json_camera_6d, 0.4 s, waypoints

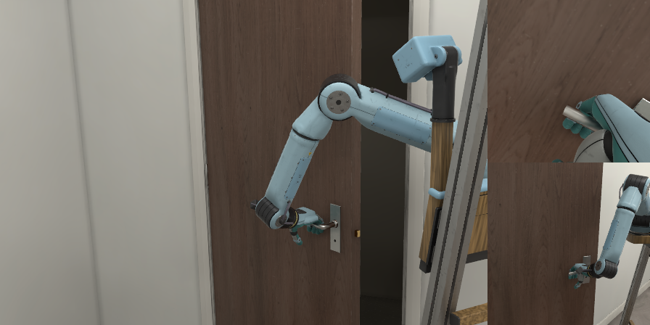R 193 227 1755, 25 77 59, 65 -59 49, 44, tips 15 17 124, 21 76 125, 4 77 125, -12 77 122, -27 78 109. Camera 1576, -4 -98 -21
{"arm": {"position": [0.193, 0.227, 1.755], "rotation": [-0.723, -0.264, 0.639, 0.646, -0.587, 0.488], "gripper": 0.044, "thumb": [0.015, 0.017, 0.124], "index": [0.021, 0.076, 0.125], "middle": [0.004, 0.077, 0.125], "ring": [-0.012, 0.077, 0.122], "little": [-0.027, 0.078, 0.109]}}

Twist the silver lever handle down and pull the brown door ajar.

{"arm": {"position": [0.140, 0.234, 1.724], "rotation": [-0.713, -0.295, 0.636, 0.661, -0.584, 0.471], "gripper": 0.045, "thumb": [0.015, 0.017, 0.124], "index": [0.021, 0.076, 0.125], "middle": [0.004, 0.077, 0.125], "ring": [-0.012, 0.077, 0.122], "little": [-0.027, 0.078, 0.109]}}
